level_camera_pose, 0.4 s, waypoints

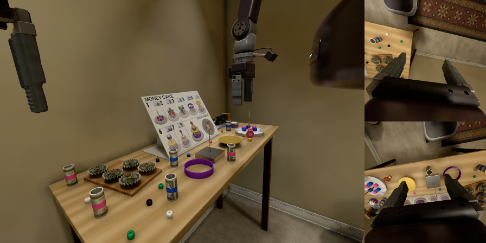R 211 61 575, 0 100 0, -63 0 -77, 94. L -189 4 133, 0 100 0, -63 0 -77, 94. Base. Camera 1097, -1 21 98, 100 7 0
R553515394500600500437500423094 L453501283500600500437500423094 B500500500

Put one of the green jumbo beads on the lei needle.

R553516395499600500437500423094 L453501285500600500437500423094 B539414494
